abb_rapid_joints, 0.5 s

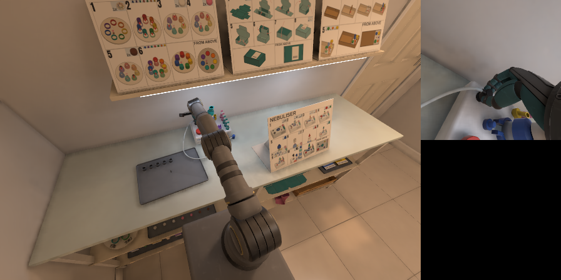R joints -3 71 -9 36 -5 38 22, 728 -16 96, 0 -1 -100, 96 -28 0, 10, tips 12 28 104, 20 50 104, 6 50 105. Torso joints 586. Base. Head -19 49. Camera 13 134 735, 63 -21 -75, -32 -95 0
MoveAbsJ [-3.3,70.9,-9.2,36.3,-5.3,38.0,22.5], vmax, fine, tool0;
g_MoveTo 9.7;
Set_thumb [12.4,28.0,104.4];
Set_index [19.8,50.3,104.5];
Set_middle [6.1,50.3,104.6];
Set_torso [585.7];
Set_base [0.0,0.0,0.0];
Set_head [-18.9,48.6];

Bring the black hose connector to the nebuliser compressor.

MoveAbsJ [-3.3,72.4,-9.3,35.7,-5.3,37.4,22.7], vmax, fine, tool0;
g_MoveTo 0.0;
Set_thumb [17.3,64.2,84.9];
Set_index [16.6,32.8,96.0];
Set_middle [4.3,34.2,96.0];
Set_base [0.0,0.2,0.0];
